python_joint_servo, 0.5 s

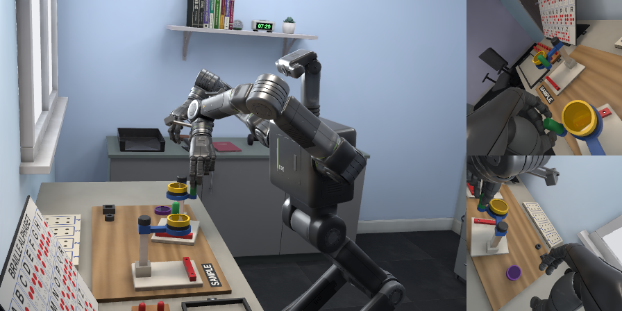R joints 150 73 -111 130 99 -75 39, 372 -244 260, 0 0 -100, 94 34 0, 44, tips 14 17 124, 24 76 125, 6 76 125, -10 40 66, -21 39 60. L joints 134 0 -113 93 110 -104 149, 425 22 193, -1 4 -100, -34 -94 -4, 14, tips 19 -31 123, 25 -68 127, 6 -52 121, -10 -42 56, -22 -41 52. Torso joints 228. Base. Camera 974 1407 669, -42 -87 -25, -91 42 7
right.servo_j([2.620, 1.270, -1.931, 2.277, 1.727, -1.305, 0.679])
right.gripper.move(0.044)
right.move_thumb(0.014, 0.017, 0.124)
right.move_index(0.024, 0.076, 0.125)
right.move_middle(0.006, 0.076, 0.125)
right.move_ring(-0.010, 0.040, 0.066)
right.move_little(-0.021, 0.039, 0.060)
left.servo_j([2.333, -0.008, -1.974, 1.627, 1.928, -1.814, 2.602])
left.gripper.move(0.014)
left.move_thumb(0.019, -0.031, 0.123)
left.move_index(0.025, -0.068, 0.127)
left.move_middle(0.006, -0.052, 0.121)
left.move_ring(-0.010, -0.042, 0.056)
left.move_little(-0.022, -0.041, 0.052)
torso.move(0.228)
base.move(0.000, 0.000, 0.000)

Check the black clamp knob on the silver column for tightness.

right.servo_j([2.615, 1.267, -1.931, 2.274, 1.730, -1.298, 0.671])
right.move_thumb(0.015, 0.017, 0.124)
right.move_ring(-0.010, 0.041, 0.066)
left.servo_j([2.410, 0.091, -1.916, 1.741, 1.858, -1.786, 2.407])
left.gripper.move(0.040)
left.move_thumb(0.016, -0.020, 0.124)
left.move_index(0.023, -0.075, 0.125)
left.move_middle(0.006, -0.074, 0.125)
left.move_ring(-0.010, -0.040, 0.065)
left.move_little(-0.021, -0.039, 0.059)
